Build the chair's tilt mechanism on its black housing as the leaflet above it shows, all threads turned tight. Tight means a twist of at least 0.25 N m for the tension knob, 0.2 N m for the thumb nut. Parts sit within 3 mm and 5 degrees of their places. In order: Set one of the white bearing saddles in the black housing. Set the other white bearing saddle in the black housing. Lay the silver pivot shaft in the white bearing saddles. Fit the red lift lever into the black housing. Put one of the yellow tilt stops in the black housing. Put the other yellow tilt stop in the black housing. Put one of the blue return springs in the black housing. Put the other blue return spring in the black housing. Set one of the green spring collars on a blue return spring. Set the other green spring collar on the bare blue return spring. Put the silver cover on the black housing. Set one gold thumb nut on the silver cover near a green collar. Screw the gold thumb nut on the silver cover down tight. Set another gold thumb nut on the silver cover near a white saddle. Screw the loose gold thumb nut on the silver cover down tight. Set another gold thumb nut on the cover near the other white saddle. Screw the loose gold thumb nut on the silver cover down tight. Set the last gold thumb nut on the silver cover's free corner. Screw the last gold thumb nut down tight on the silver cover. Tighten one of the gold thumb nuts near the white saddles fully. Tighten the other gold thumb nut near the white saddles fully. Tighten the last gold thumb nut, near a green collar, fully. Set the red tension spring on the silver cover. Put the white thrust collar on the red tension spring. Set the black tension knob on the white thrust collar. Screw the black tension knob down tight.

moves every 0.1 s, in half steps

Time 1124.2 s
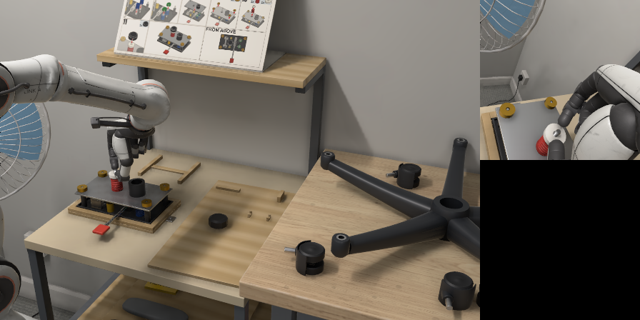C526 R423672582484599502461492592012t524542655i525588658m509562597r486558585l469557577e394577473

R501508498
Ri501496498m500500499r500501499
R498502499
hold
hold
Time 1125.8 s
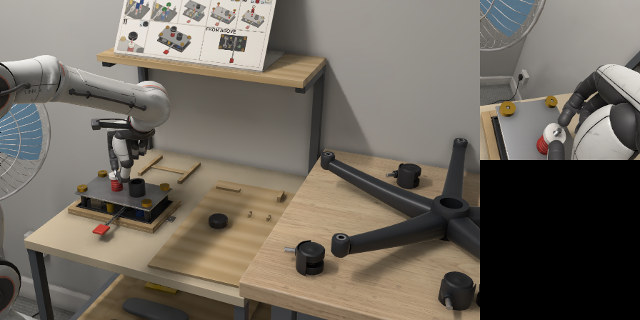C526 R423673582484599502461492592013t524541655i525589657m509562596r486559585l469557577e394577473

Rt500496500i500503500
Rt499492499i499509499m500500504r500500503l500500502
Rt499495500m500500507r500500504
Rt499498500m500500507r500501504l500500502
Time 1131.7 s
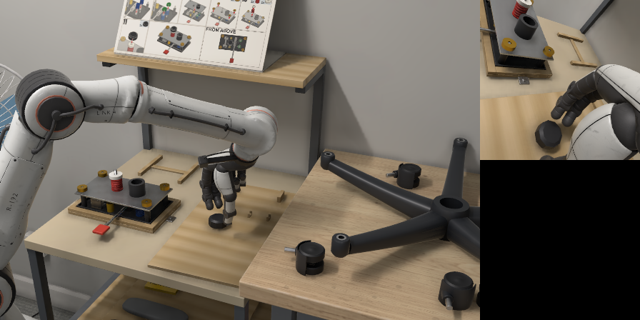C526 R490680553500600501456499590058t521526677i534606678m509606678r486557594l470556584e422586479

R492500509
R491510513498498499500
R491522513
R495530509
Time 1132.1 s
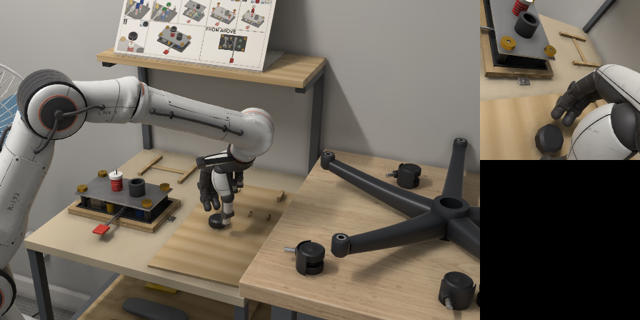C526 R489684555500600500456500590058t521526677i534606678m509606678r486557594l470556584e422586480

R497530503
R498520499
R498512499
hold
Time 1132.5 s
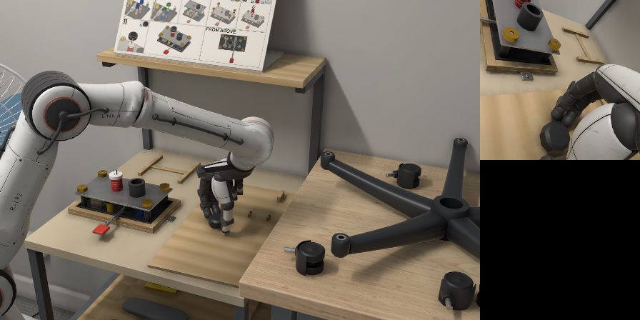C526 R489688556500600500456500590058t521526677i534606678m509606678r486557594l470556584e423587481

R498500499
Rt500503500i500497500m500497500
Rt500505500i500495500m500495500
Rt500505500m500495500
Rt500505500i500495500m500495500
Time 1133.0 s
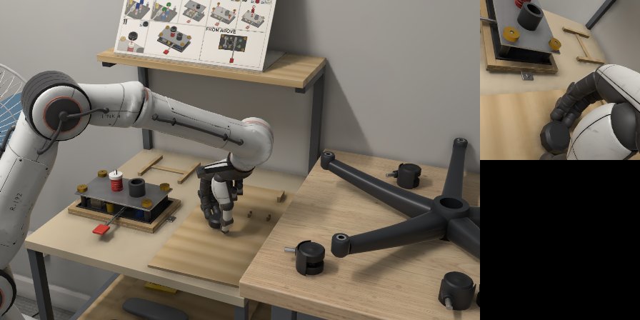C526 R489688556500600500456500590049t521531677i534601678m509601678r486557594l470555584e423587481

Rt500504500i500495500m500495500
Rt500504500i500495500m500495500
Rt500505500i500495500m500495500
Rt499500500i500495500m500499500
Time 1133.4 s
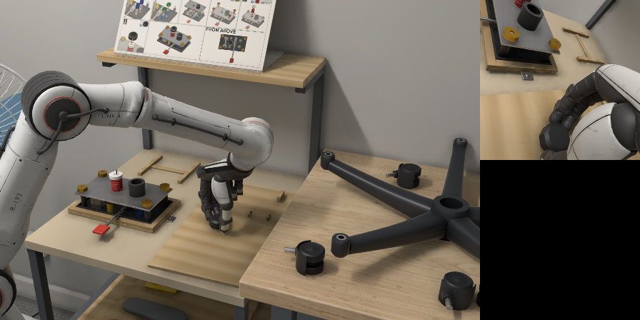C526 R489688556500600500456500590040t522534677i534596678m509596678r486557594l470556584e423587481

Rt500505499i500498499m500498499r500500499l500500499
Rt501512497i499497499m500496498r500500496l500500497
Rt502517496i499495498m500494497l501501496
Rm500493498r500500496l501501496
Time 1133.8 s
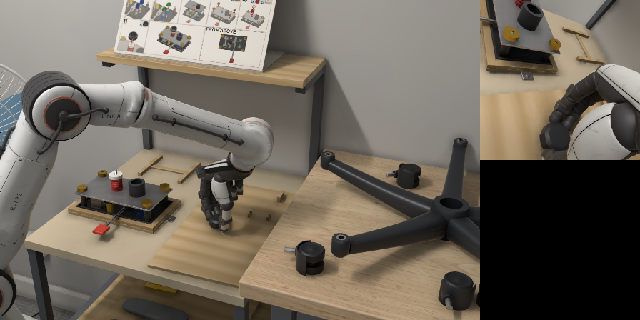C526 R489688556500600500456500590038t522536676i534596678m509596677r486557590l470556581e423587481

Ri499492498m500492498r500500496l501501496
Rr500500496
Rt500514497r500501496l500501497
Rr500501496l500501497
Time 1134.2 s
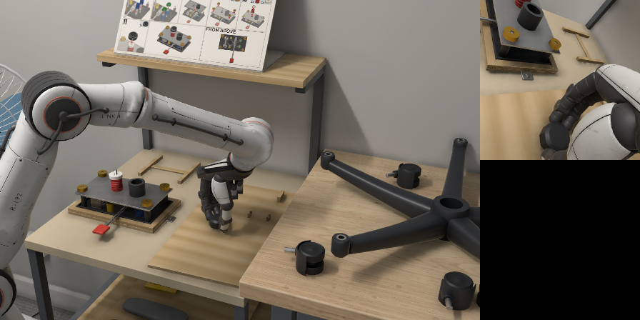C526 R489688556500600500456500590038t522536676i534595678m509596678r486558585l470557577e423587481

R498488499
R497478500r499501496l500501497
R492468501
R482462505
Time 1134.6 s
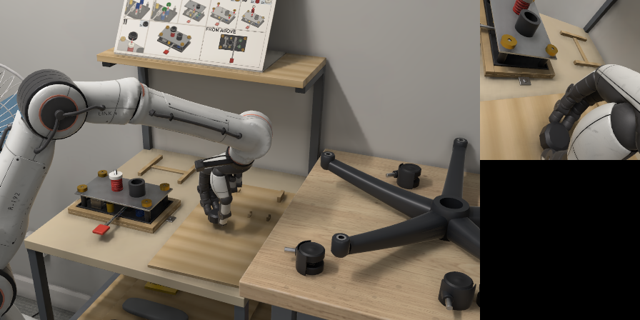C526 R488683556500600500456500590038t522536676i534595678m509596678r486558581l469559573e422586480

R456456517500498500500r500502498l500501499
R428454530500496500500
R410456539500494500500
R408460539500492500500
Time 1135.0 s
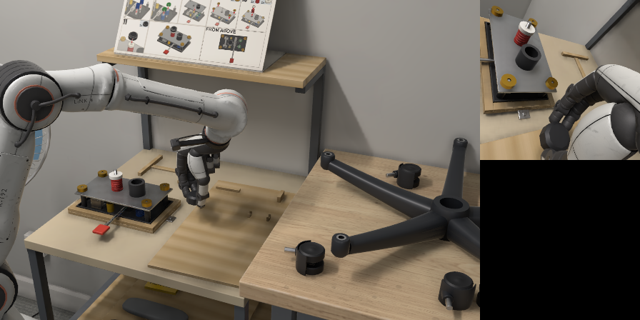C526 R472674563501600500453500588038t522536676i534595678m509596678r486560579l469560572e412582479

R406462540502492501500
R405460539502492501500
R408462539502492501500
R406462540502492501500
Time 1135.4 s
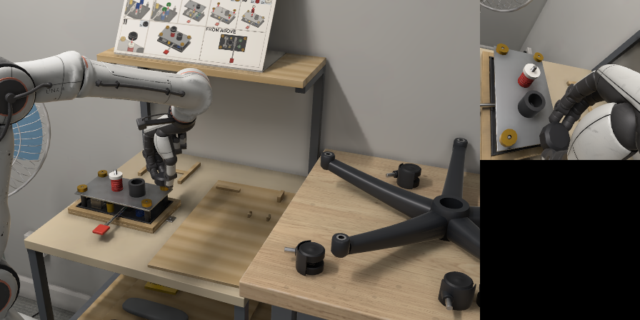C526 R452666572501600501447500585038t522536676i534595678m509596678r486560579l469560572e402578476

R408464539502492501500
R408462539502492501500
R412466537502494501500
R421476532502496501500
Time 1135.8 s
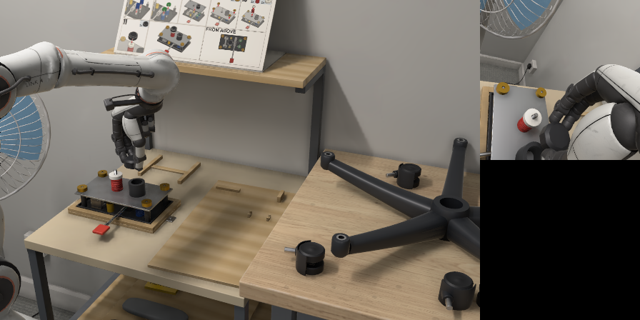C526 R432659580502600501443501582038t522536676i534595678m509596678r486560579l469560572e395577473

R446492522
R471508512502498504500
R489510504
R498504499502500501500
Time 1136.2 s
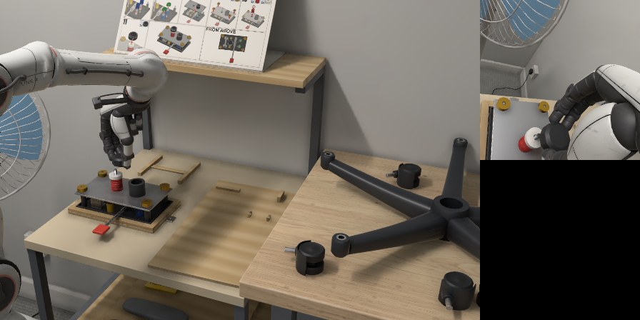C526 R426660583501600501442500582038t522536676i534595678m509596678r486560579l469560572e393576473

R501498498
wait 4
R501498498
hold
hold
hold
R498498496
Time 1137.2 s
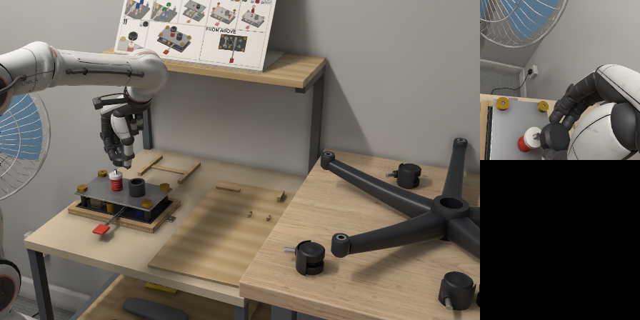C526 R426660583501600501442499582038t522536676i534595678m509596678r486560579l469560572e393576473

R495500493
R492500493
R492500493
R491500492
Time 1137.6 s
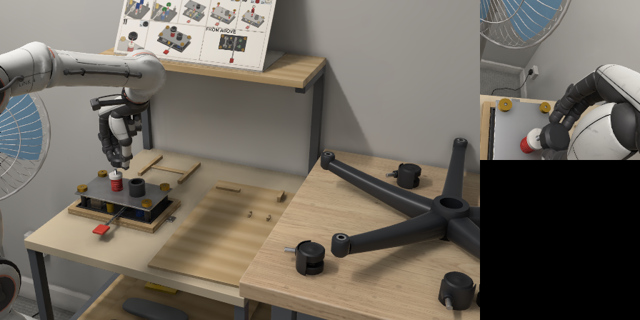C526 R425660582501600501442499582038t522536676i534595678m509596678r486560579l469560572e392576472

R492500491
R494498492
R492500493
R492500493
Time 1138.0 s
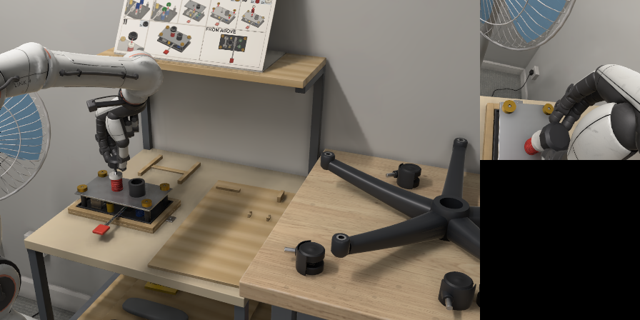C526 R423660581501600501442499582038t522536676i534595678m509596678r486560579l469560572e391576470

R492500493
R495500493
R497504495
R498506499
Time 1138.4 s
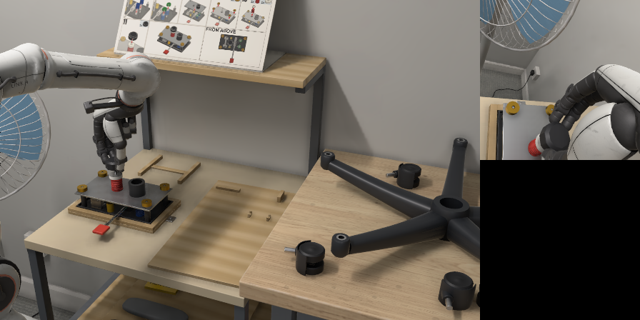C526 R422661580501600501442499582038t522536676i534595678m509596678r486560579l469560572e391576469

R498508499
R500508497
R500508497
R501508498
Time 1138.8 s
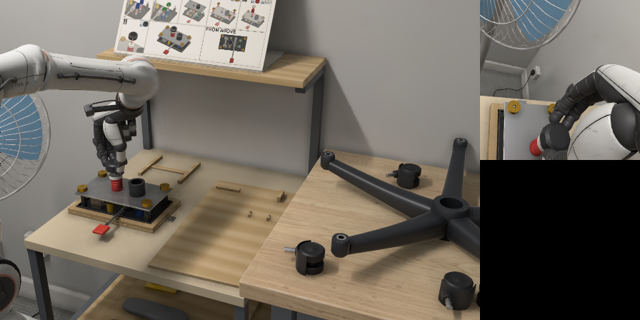C526 R422663580501600502442499582038t521536676i534595678m509596678r486560579l469560572e391576470

R500508497
R500506497
Rt502514497i499493499m499491497r499501500
hold
hold
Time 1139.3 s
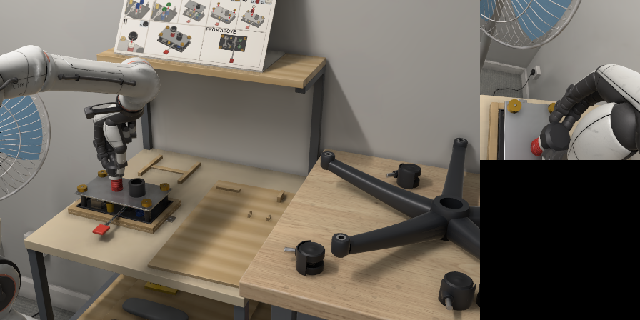C526 R422664580501600502442499582038t521536676i534595678m509596678r485561580l469560572e391576470

R501502496500528500500
R501502496500556500500
R501502496500564500500
R501502496501562498500
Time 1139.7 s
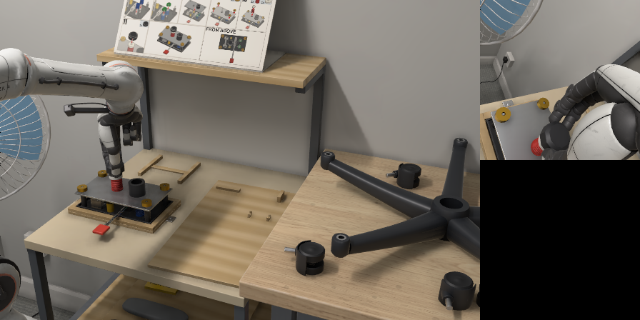C526 R422664580500600501476499597038t522537676i534595678m509596678r485561580l469560572e386575463

R501504496500556497500
R501504496500550497500
R501504496498546499500
R501504496498546499500
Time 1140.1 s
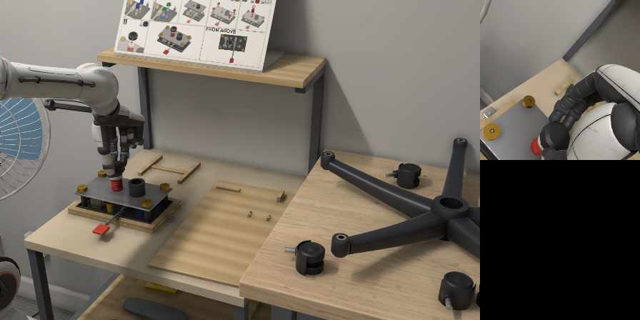C526 R422664580501600501514499599038t523537676i534596678m509596678r485561580l469560572e382575455

R501504496498542499500
R501504496498540499500
R501506496498542499500t499513497i499492498
R502506494498544499500
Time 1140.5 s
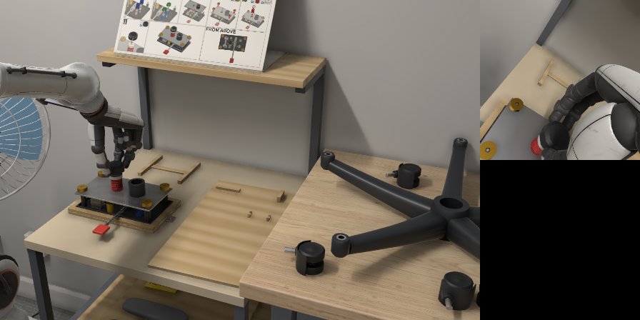C526 R422664580501600501544499590038t523537676i534596678m509596678r485561580l469560572e381575452

R504506495498546499500
R504506495497548497500
R504506495497556497500
R504504495498562499500
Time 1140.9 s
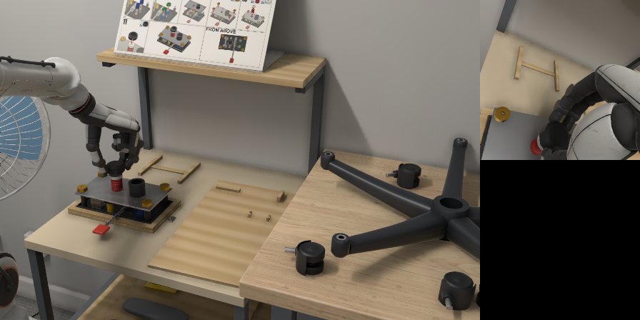C526 R422664581501600501574499567038t523537676i534595678m509596678r485561580l469560572e383575454

R504504495497566500500
R504504495496568499500
R504504495496566499500
R504504495496566499500t497514497
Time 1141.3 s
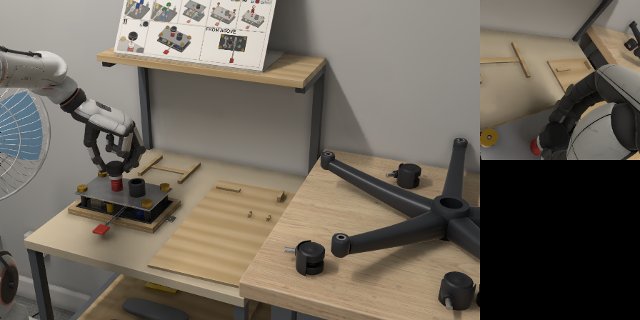C526 R422664581501600500597499523038t523536676i534595678m509595677r485561580l469560572e385575466

R505504494497566500500
R504504493497568500500t499508499i499497499m500497499
R504504493497568500500t501501500i500501500m500501500
R502504494497552500500t501500500i500502500
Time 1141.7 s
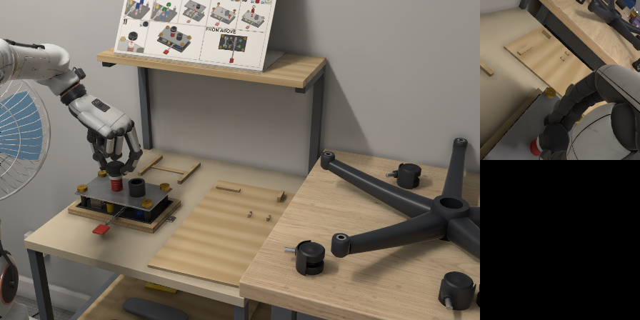C526 R422664580500600500597499475040t524534677i534595678m509595678r485561580l469560572e385578481

R502504494497526500500t500500499i500502500m500502500
Rt500499499i500502500m500503500
Rt500499500i500503500m500503500
R501500498t500499500m500503500
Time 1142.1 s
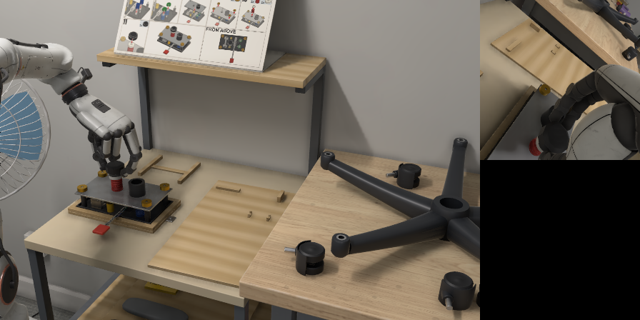C526 R423665580500600498595499468046t524531677i534599678m509599678r485561580l469560572e385579485

R501500498500478500500
R501498498500440500500
R501496496500414500500r501500500l499500500
R500496494502406501500
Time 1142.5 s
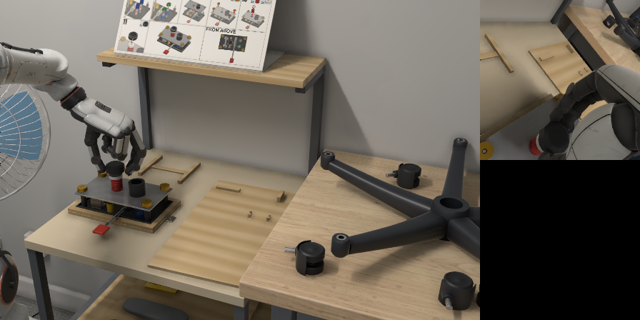C526 R423665580501600497599500515048t524530676i534599678m509600678r486561580l468560572e385576474

R500496494504408501500t499501500
R500496497504414501500t499501500i500501500m500501500r500499502l501500502
R500496497504420501500t498501500r499497509l502496505
R500496497504436501500i500501500l501498504
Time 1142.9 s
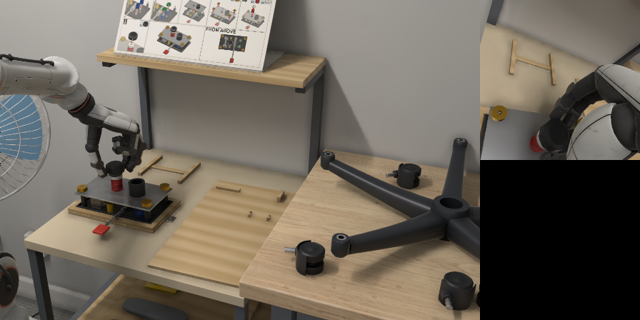C526 R422665580501600498571501570048t522531676i534600678m509601678r486558586l469557576e384575456

R501496498504448501500r500499505l502497505
R501496498504452501500r500501504l502498504
R501496498504454501500r500500503l502498504
R501496498504456501500r500500503l500500503
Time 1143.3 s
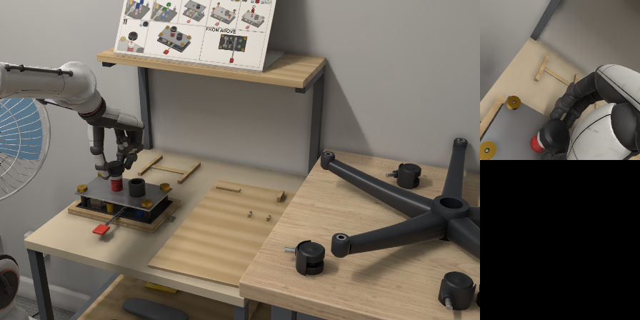C526 R422664580502600499542500591048t522532676i534601678m509601678r486558591l470555581e382575452

R501498498502458501500r500500502l500500502
R501498498502458501500r500499502l500500502
R500498500502458501500i499499500l500501502
R500496500502456501500
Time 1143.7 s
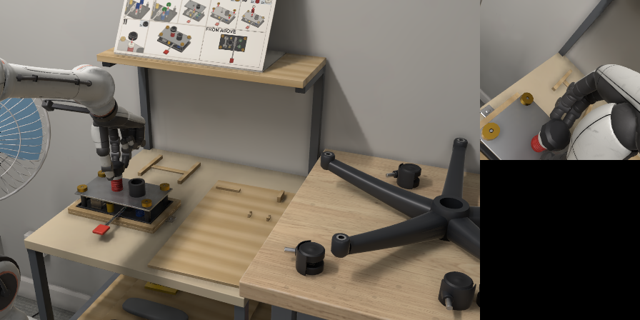C526 R422665580502600500511500599048t522532676i534601678m509601678r486557593l470555584e382575454

R503496500502454501500
R503498500503454503500
R500496500502452504500i500499500
R500498500500446503500t499504500i500495500m500496500
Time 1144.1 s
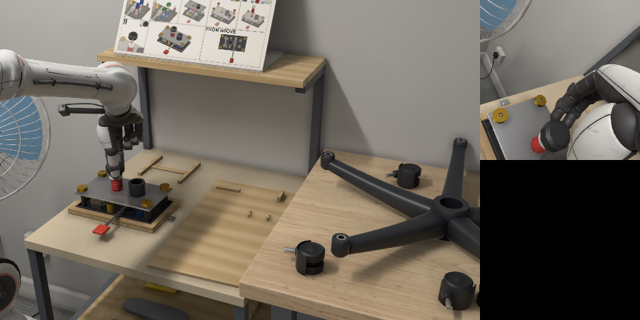C526 R423664580501600501475500597048t522532676i533600678m509601678r486557593l469556584e384575460

R502498501500436503500
R503498500500436503500t500504500i501500500m500501500
R501498498499460502500t500501500i500498500m500499500
R500498497499486502500t501508499i499494499m500496499r500501498l501500498
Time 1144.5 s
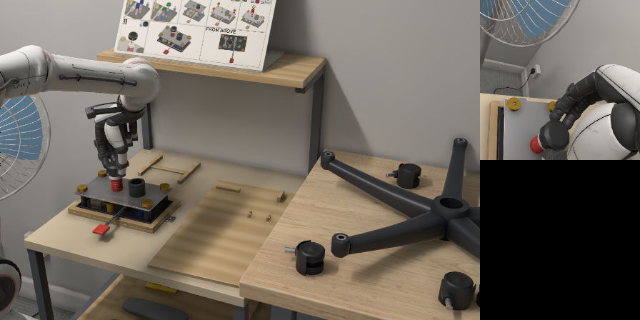C526 R423664580501600501442500581042t521536676i534600679m509599678r486557593l469556584e391576470

Rt501517496i499489497m500491497r500500496l501501496
Rt502522494i499486496m500489496r500500496
R500498497499506502500t502519495i499488497m500490497r500500496l501501496
R500498497500532500500t502519495i498487497m500489497r500500496l501501497
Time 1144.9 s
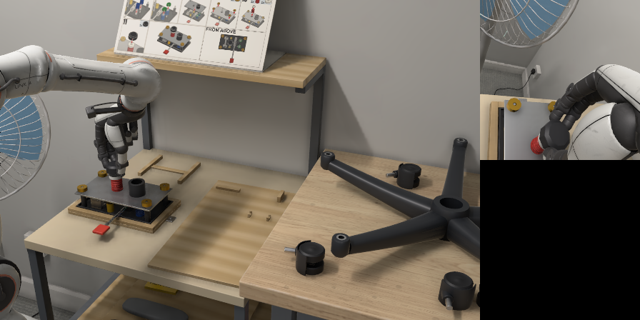C526 R423664580500600500445500584038t521539676i534598678m509597677r486557588l470557579e391576471

R500500497500558500500r500501496l500501497
R498500496500564500500t503518495m500491497r500501496l500501497
R498500496500560500500t503517496i498489498r500501496l500501497
R498500496498556499500t504516496m500492498r500501496l500501497
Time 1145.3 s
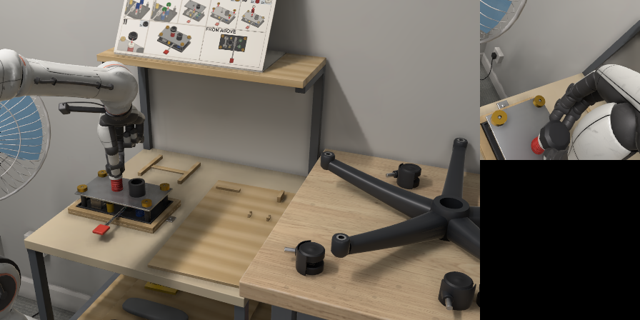C526 R423664580500600500488500599038t520539676i534598678m509597677r486558583l470559575e385575461

R500500497498552499500l500501497
R500502497501546498500t504515497i499489498r499501498
R497502497501544498500t503514497i499490498r499502498
R497502497498544499500m500493498
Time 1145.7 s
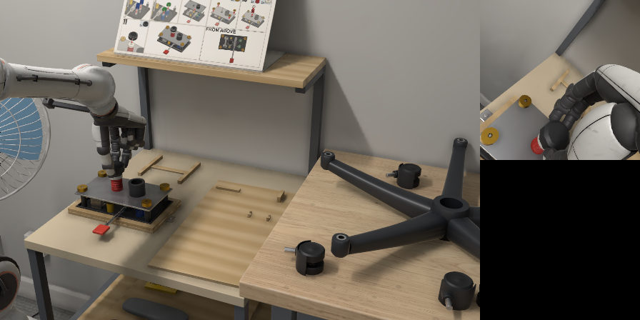C526 R422664580499600500523500597038t521538676i534598678m509597677r486560580l469559573e382575454

R498502499498544499500t503513497i498491498m500494498r500502499
R498502499498544499500t503511497i498492498
R498502499498546499500t503511498m500495499
R498502499498548499500
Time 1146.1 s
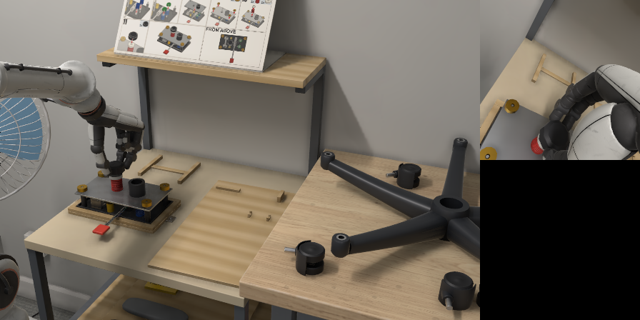C526 R422664580499600500554500584038t521537676i534598678m509596677r486561580l469559572e382575452

R498502499498550499500t503513497i499491498m499494498
R498504499498558499500
R498502499498568499500
R498502499498574499500m500495499
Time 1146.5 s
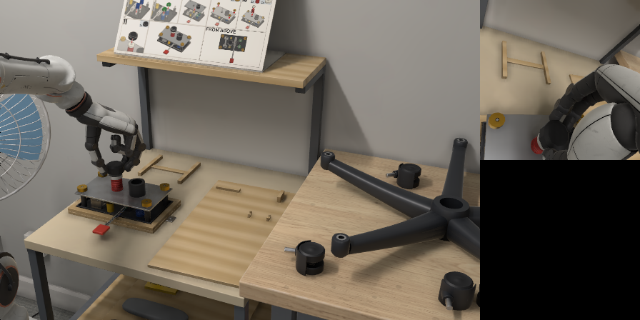C526 R422664580500600501586500551038t521538676i534598678m508596677r486561580l469559572e384575457

R500502500498574499500
R500502500497574500500
R499502502497574500500i498492498
R499502502497574500500t501506499i499497499m500498499
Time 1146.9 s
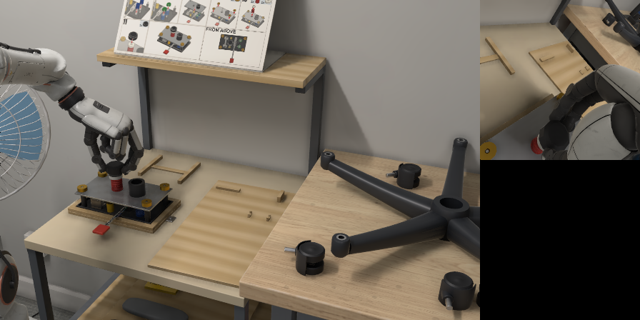C526 R422664580500600501600500498038t521537676i534598678m508596677r486561580l469559572e385576472

R499502502499574502500t501500500i500501500m500501500
R499502502499552502500t500499500
R500502500497522500500t501498500i500501500m500501500
Rt501498500i500502500m500502500
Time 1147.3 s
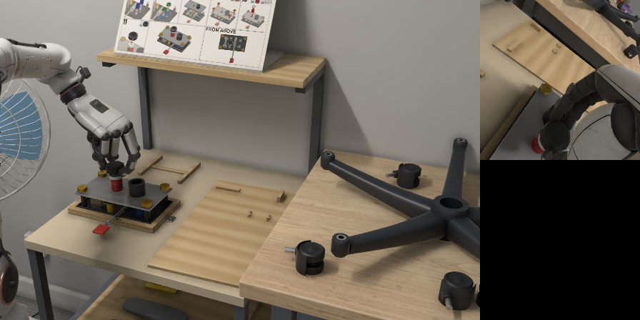C526 R422664581500600501595500468042t521535676i534599678m508598677r486561580l469559572e385578484

Rt500498500i500503500m500502500
R501498498500498500500i500502500m500502500
R501498498500470500500t500498500r500498503l500499502
R503498497500432500500r500499505l500499505
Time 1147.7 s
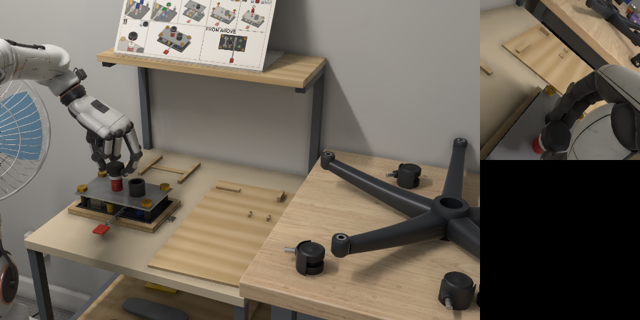C526 R422665581500600500599500484046t521533676i534602678m508600677r486560582l469559574e385578482

R502496494502410501500m501501500r500499504l500498505
R502496494503406500500r500498509l502496505
R501496496503412500500i500499500l501497505
R500496497504418501500r500499506l501499505
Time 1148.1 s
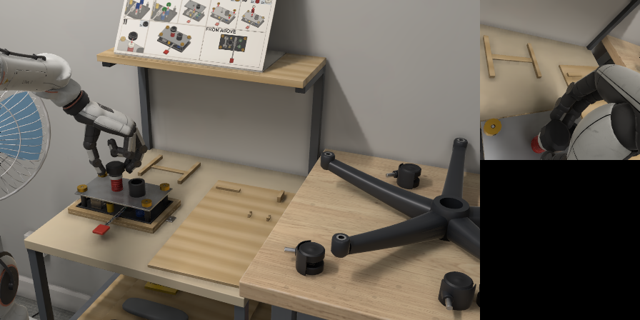C526 R422665580500600498587501550047t521533676i534601678m509601677r486557591l470555581e384575462

R500496497504426501500r500500503l500501504
R501496496504440501500t500499500l501500502
R503498497504450501500r500500501l500500501
R501498498503452500500
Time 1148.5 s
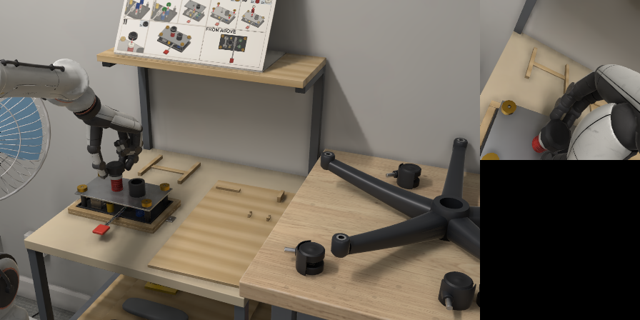C526 R422665580500600499557501582048t521532676i534601678m509601677r486557593l470555584e383575453

R501496498503454500500
R501496498503456503500
R503496500503458503500
R503498500502456501500
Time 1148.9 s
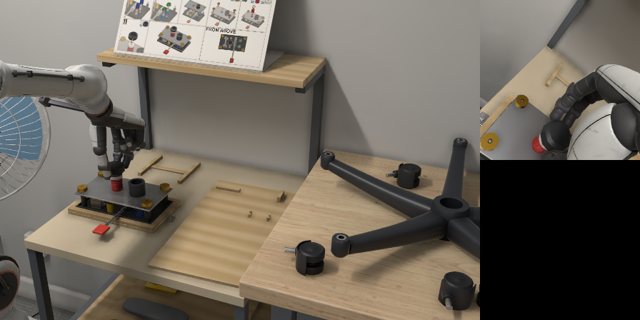C526 R422664580500600499526501596048t521532676i534601678m509601677r486557593l469555584e382575453

R501498498502456501500
R501496498502456501500
R501496498502454501500
R503496500503452503500
